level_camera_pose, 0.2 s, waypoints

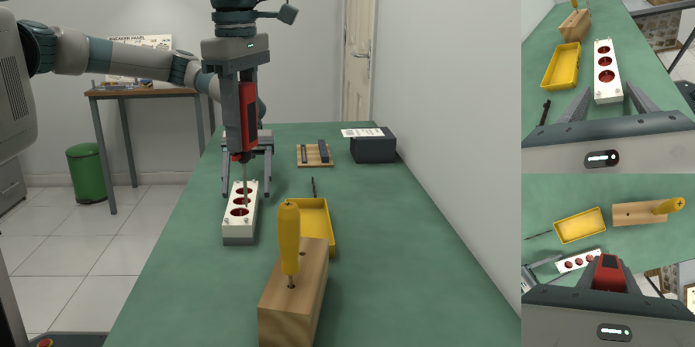R -39 214 689, 0 100 0, -48 0 -88, 42. L -52 411 917, -4 58 -81, -100 0 6, 85. Base. Camera 443, -2 37 93, 100 4 0
R490554422500600500452500412042 L487603479496558419400500506085 B500500500

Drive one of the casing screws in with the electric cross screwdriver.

R487555426500600500470500405032 L487604481495550414400500506085
